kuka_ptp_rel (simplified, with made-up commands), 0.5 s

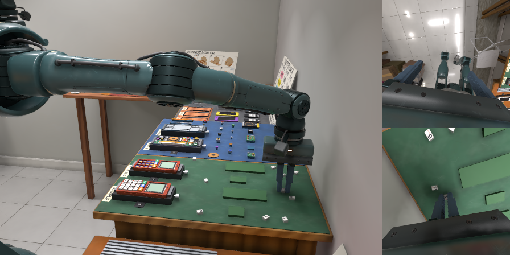R joints 91 75 -115 46 -73 73 134, 381 -693 16, -1 0 -100, -26 97 0, 9. L joints 122 49 -90 125 -59 97 -102, 313 162 269, 0 0 -100, 0 -100 0, 110. Torso joints 372. Base. Camera -349 -828 428, 83 44 -34, 47 -88 0

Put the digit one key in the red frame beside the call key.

R: PTP_REL {A1 8.96, A2 9.00, A3 3.64, A4 21.36, A5 -11.74, A6 6.97, A7 -12.64}
R: GRIP(8.1)
L: PTP_REL {A1 -0.01, A2 -0.05, A3 -0.01, A4 -0.06, A5 -0.01, A6 0.01, A7 -0.01}
